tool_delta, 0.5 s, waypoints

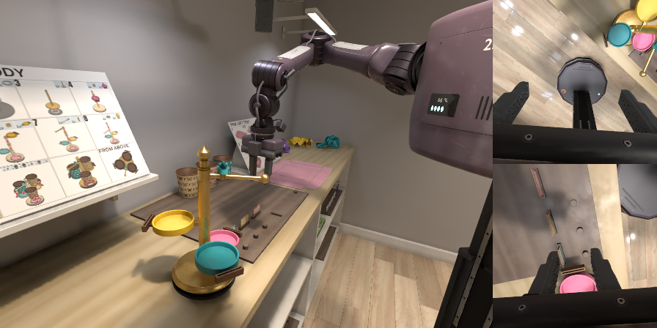R 50 252 690, 0 100 0, 80 0 -60, 38. L 25 -78 286, 0 100 0, -12 0 99, 110. Base. Camera 443, 1 29 96, 100 -4 0

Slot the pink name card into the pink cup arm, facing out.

R594433614501500483500 L500500500500500500500 B500500500
